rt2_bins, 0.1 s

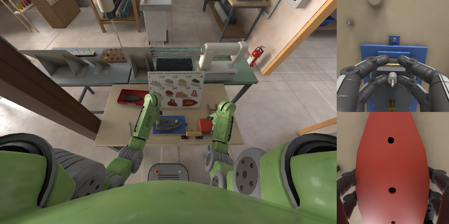R 435 -331 30, 0 0 -100, -100 -2 0, 94, tips 19 -56 148, 18 54 147, -18 57 147, -18 -59 147. L 454 91 71, -1 2 -100, 100 2 -1, 12, tips 19 14 146, 18 -14 146, -18 -14 147, -18 14 146. Base. Head 0 60. Camera 100 -1 826, 50 0 -87, 0 -100 0

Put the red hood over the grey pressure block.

0 128 128 130 128 128 128 95 128 128 128 128 128 128 128 128 128 128 128 128 128 128 128 128 128 128 208 128 129 128 128 127 128 128 126 128 128 130 128 128 128 128 128 128
